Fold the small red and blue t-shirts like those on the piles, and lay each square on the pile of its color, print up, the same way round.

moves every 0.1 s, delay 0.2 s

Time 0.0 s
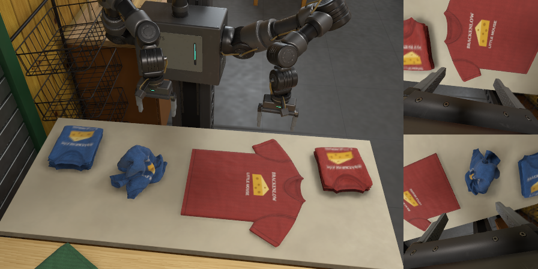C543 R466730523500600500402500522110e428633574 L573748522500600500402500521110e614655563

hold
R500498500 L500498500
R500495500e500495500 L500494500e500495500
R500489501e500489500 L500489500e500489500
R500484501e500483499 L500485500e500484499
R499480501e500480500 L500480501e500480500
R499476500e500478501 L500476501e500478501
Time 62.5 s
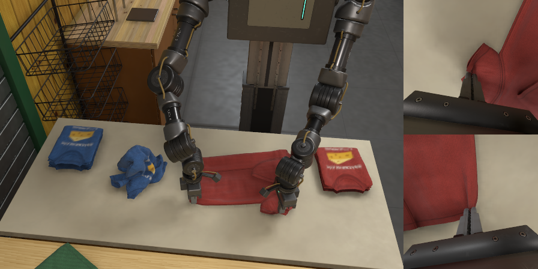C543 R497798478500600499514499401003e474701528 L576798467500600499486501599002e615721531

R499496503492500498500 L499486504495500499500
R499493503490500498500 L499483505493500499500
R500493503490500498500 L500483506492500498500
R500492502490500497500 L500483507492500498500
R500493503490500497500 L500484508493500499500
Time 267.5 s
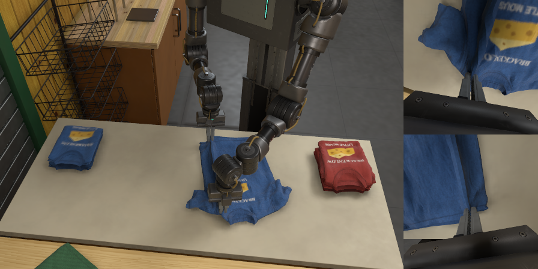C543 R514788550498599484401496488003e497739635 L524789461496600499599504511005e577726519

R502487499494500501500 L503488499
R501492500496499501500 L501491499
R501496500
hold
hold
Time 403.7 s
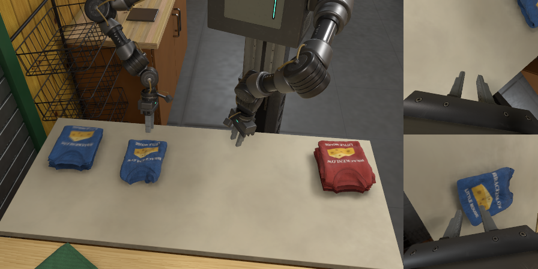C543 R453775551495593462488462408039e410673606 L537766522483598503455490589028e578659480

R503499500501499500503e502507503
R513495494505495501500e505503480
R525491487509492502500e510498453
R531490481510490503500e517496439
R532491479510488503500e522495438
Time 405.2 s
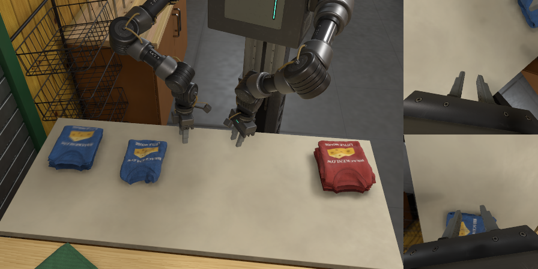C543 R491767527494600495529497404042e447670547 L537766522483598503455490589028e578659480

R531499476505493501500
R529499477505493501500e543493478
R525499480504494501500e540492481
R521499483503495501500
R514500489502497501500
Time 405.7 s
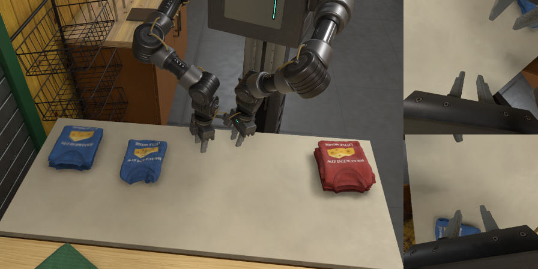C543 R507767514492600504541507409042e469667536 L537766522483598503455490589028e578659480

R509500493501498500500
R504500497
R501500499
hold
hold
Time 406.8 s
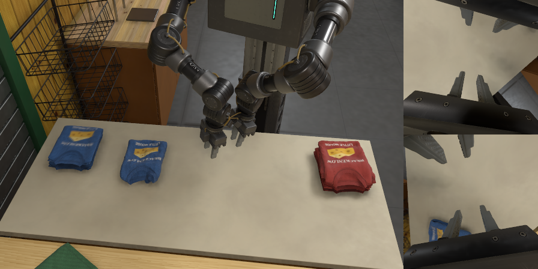C543 R513767510491599507545510411042e475671535 L537766522483598503455490589028e578659480

hold
R500500499500500501500
R500500500
hold
B500500498
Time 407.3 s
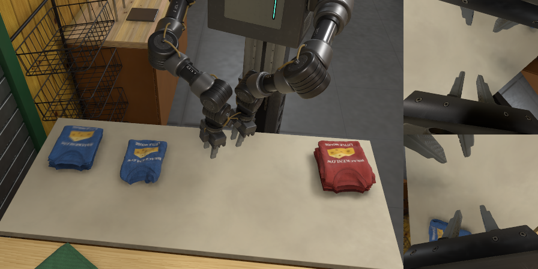C543 R512767509490599507545511411042e475674536 L537766522483598503455490589028e578659480

B498500491
B496500479
B493500467
B491500457
B490500448
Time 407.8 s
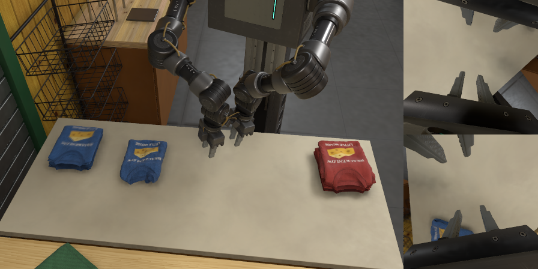C543 R509767512490599507541511410042e471674543 L534766524483598504459489591028e571659481

R499500502 L499499501 B488501440
R499500501 B487501433
B486501428
L500500502 B485501426
L500500501 B484501424
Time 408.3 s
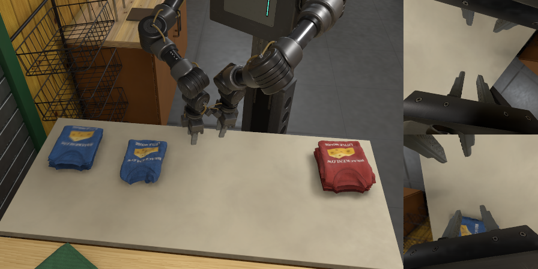C543 R492767533492599509520511403042e461674572 L519766539484598507480490597028e544659488

B485501423
B485501425
R500500500 B486501429
B487501434
B488501440
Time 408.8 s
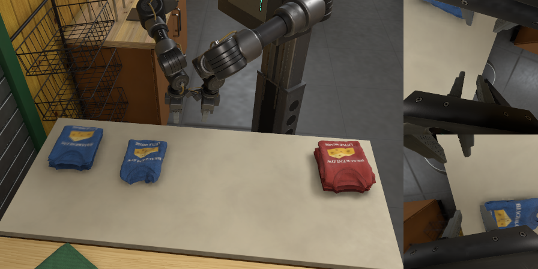C543 R478767565495599511491511401042e460674610 L505766562487598511509490599028e515659506

B489501448
B491501458
R501500499 L501500499 B494500468
B496500479
R500500498 B498500489
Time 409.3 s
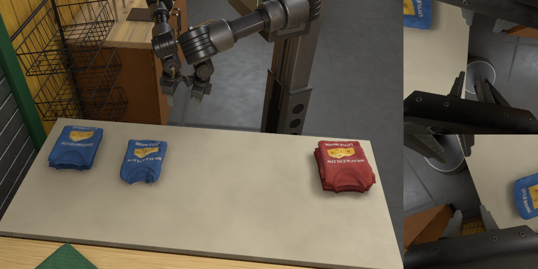C543 R474767588497599512472510405042e465674634 L500766580489598514528490595028e500659522

R500500498 L500500498 B504500497
B515500499
B527500498
R496502499 B539500497
B549500496
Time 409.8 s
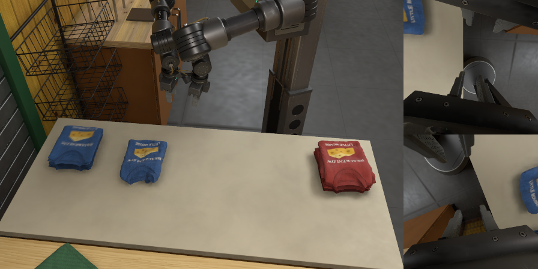C543 R471766590497599512469510406042e460674634 L497766581489598514531490594028e492659521

B556500495
B559500495
B559500495
B556500495
B551500496
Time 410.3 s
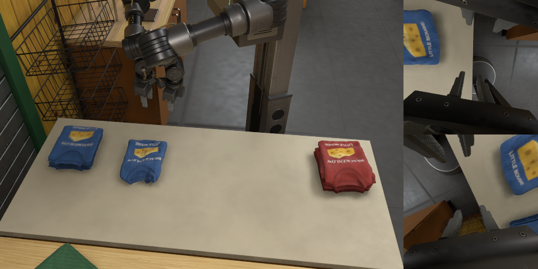C543 R441767582498599512467511406042e431674627 L468766573490598514533490594028e462659513

B542500497
B531500497
B518500498
B506500502
B500500514
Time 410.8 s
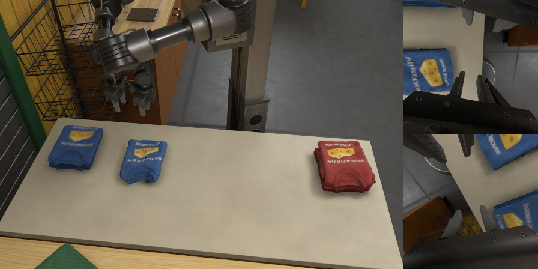C543 R418767576499599512466511407042e412674622 L444767567491598515534489594028e441659508

B499500532
R501500498 B500500549
R499501496 B500500558
L500501497 B500500559
L501500499 B500500551
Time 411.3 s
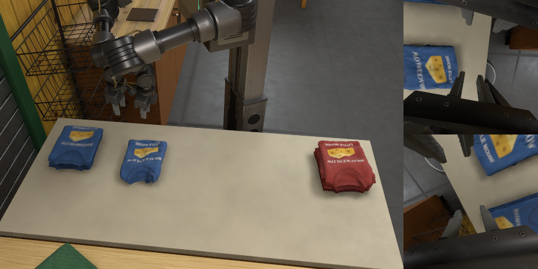C543 R422766565497599511476510403042e411674607 L449766559489598513524490597028e455659498

B500500539
B500500520
hold
R497501502
L498501501
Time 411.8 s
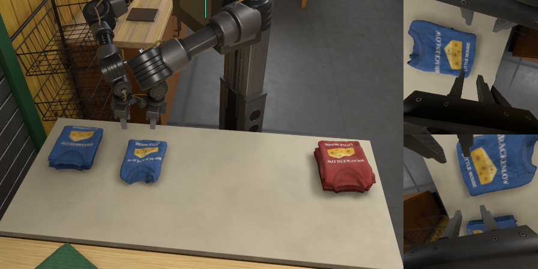C543 R430766550495599511490511401042e412674592 L458766547486598512510490599028e469659490

hold
hold
R502499500
hold
hold
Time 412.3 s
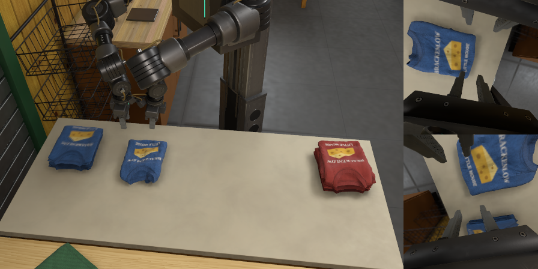C543 R429767550495599511490511401042e411674593 L457766548487598512510490599028e468660490

hold
hold
R503503500 L503503501500500500503
R506508500501499499500e503500496 L506508502501499499506e507513496
R508513501501498498500e506499494 L509513503501498499500e510525493
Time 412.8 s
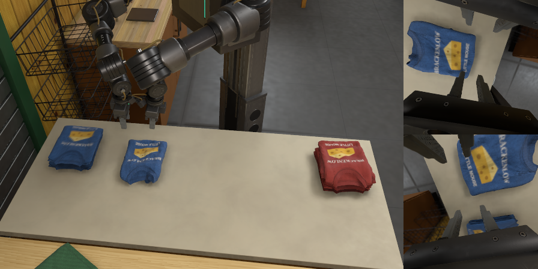C543 R429767550495599511490511401042e412674593 L457766548487598512510490599028e468660490

R509516500501498498500e507501493 L510517502501498499509e515530492
R510521500501498497500e509508494 L510521502501498498500e517533493
R509524501501498497500 L509524503502497498500e518534494
R505525502502498498500 L507526503502498499500
R502526501502498498500 L503527501502499499500
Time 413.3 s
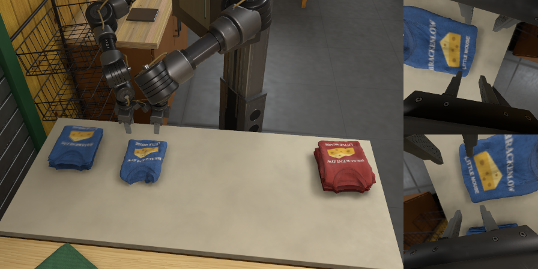C543 R434776551499599513494513401042e416677590 L462775549489599513506487599039e476676487

R501527500 L501527500
R501527500501500500500 L500526500502500499503
R500524500 L500524501
R500519500501500500500 L500520500501500499500
R500514500501500500500 L500514500e509514501
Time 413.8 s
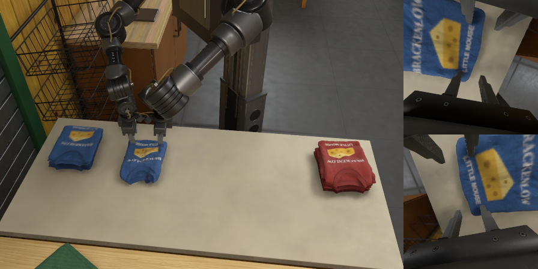C543 R435790551501599516496516401042e425686587 L463790550491598517504484599042e481687488

R500510500 L500509500501500500500e510512499
L500505500e507507499
hold
hold
hold
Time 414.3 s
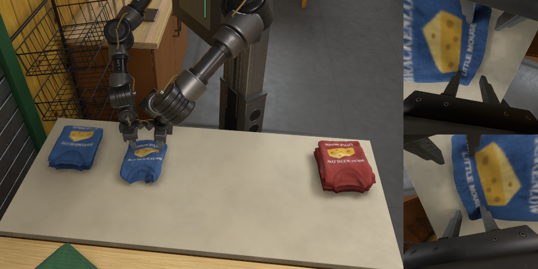C543 R435795551501599517496517402042e429689586 L463795550492598518504483598042e485691488

hold
R500502500
L500501500
hold
L500502500
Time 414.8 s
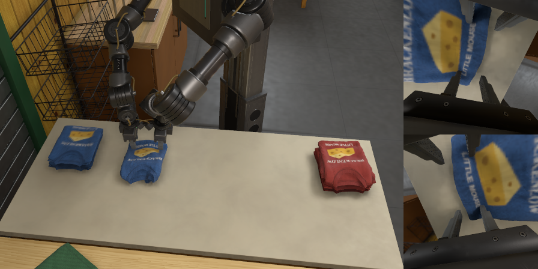C543 R435795551501599517496517401041e429689586 L463795550492598517504483598042e485692488

hold
hold
hold
L500502501
hold
R500502501
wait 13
R500502500501500500500
hold
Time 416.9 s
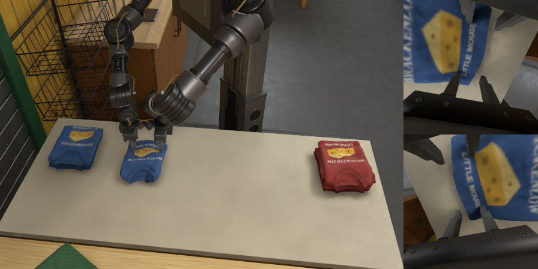C543 R435795551501599516496516401042e429689586 L463796550492598517504483598042e484692488

hold
R500502501
hold
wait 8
R500502501499500500500 L500502500499500500500
R500503501498500500500 L500502500497500500500
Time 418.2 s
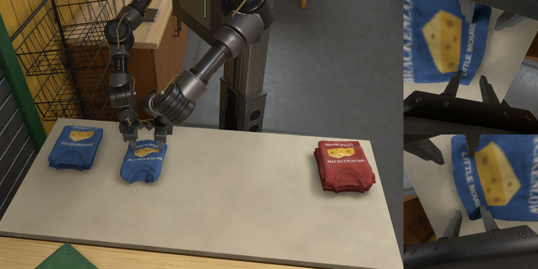C543 R435795551500599517496517402042e429689586 L463796550492598517504483598042e484692488

R500503501496500500500 L500503501496500500500
R500503500494500500500 L500503501495500500500
R499503500493500500500 L500502500493500500500
R499503500492500500500 L500502500492499500500
R500503500492500500500 L500502500492499500500
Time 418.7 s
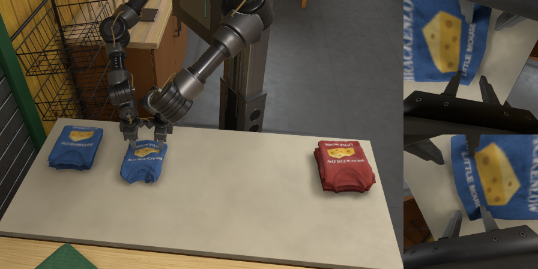C543 R435796551500600508496508400042e422689592 L463796550492599508504492600042e481692493

R500503500492500500500 L500502500491500500500e493507517
R500502500492500500500 L500502500491500500500
R500502500492501500500 L499501500492500500500e496509517
R500502500493501500500 L499501500493500500500
R500501500494500500500 L500501500494500501500
